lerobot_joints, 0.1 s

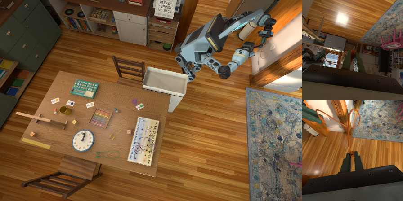R joints 149 44 -77 118 -86 73 42, 487 -87 408, 55 45 -71, 64 -77 0, 12. L joints 136 48 -74 95 120 -63 161, 563 124 412, 28 -77 -57, 94 35 0, 12. Torso joints 332. Base. Camera 8 -1365 1417, -14 32 -94, 87 49 4
{"right_j1.pos": 149.0, "right_j2.pos": 43.9, "right_j3.pos": -77.0, "right_j4.pos": 117.5, "right_j5.pos": -86.2, "right_j6.pos": 72.9, "right_j7.pos": 41.6, "right_grip.pos": 11, "left_j1.pos": 136.4, "left_j2.pos": 48.1, "left_j3.pos": -74.0, "left_j4.pos": 95.1, "left_j5.pos": 120.0, "left_j6.pos": -62.6, "left_j7.pos": 161.3, "left_grip.pos": 11, "t1.pos": 332.2, "forward.pos": 0.0, "left.pos": 0.0, "turn_left.pos": 0.0}

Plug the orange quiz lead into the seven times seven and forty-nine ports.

{"right_j1.pos": 149.0, "right_j2.pos": 43.8, "right_j3.pos": -77.1, "right_j4.pos": 117.4, "right_j5.pos": -86.3, "right_j6.pos": 72.9, "right_j7.pos": 41.5, "right_grip.pos": 0, "left_j1.pos": 136.4, "left_j2.pos": 48.0, "left_j3.pos": -74.0, "left_j4.pos": 95.0, "left_j5.pos": 120.1, "left_j6.pos": -62.7, "left_j7.pos": 161.2, "left_grip.pos": 0, "t1.pos": 332.2, "forward.pos": 12.2, "left.pos": -1.0, "turn_left.pos": -1.3}
